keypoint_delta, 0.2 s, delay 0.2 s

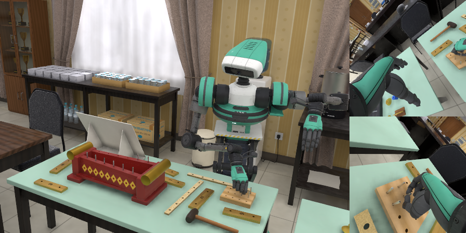R 360 832 1394, 2 100 -6, 12 -6 -99, 0, tips 18 36 106, 19 53 108, 7 44 67, -9 40 60, -21 39 54. L 622 547 1368, 0 100 0, 43 0 90, 96, tips 15 12 123, 21 -106 124, 4 -106 125, -13 -107 122, -28 -104 102. Base. Camera 867, 1 30 95, 100 -4 0

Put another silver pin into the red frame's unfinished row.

R493454502500500504501500495t501503498i501496498m500501498r499502498l500501499 L500500500 B500500500
